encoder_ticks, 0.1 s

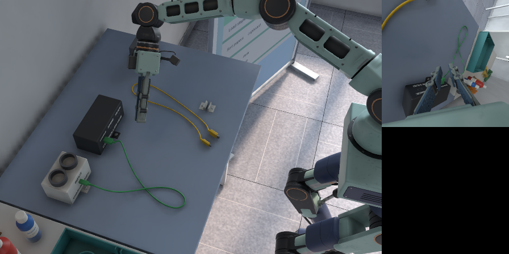R joints 30 74 51 49 -6 77 -34, 670 61 104, -7 69 -72, -47 62 63, 22. Torso joints 333. Base. Camera 316 782 1077, 17 -59 -79, -96 -28 0
2388,2892,2630,2610,1976,2924,1665,22,333,0,0,2048

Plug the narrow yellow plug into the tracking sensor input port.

2354,2869,2622,2596,1915,2984,1555,22,333,0,0,2048
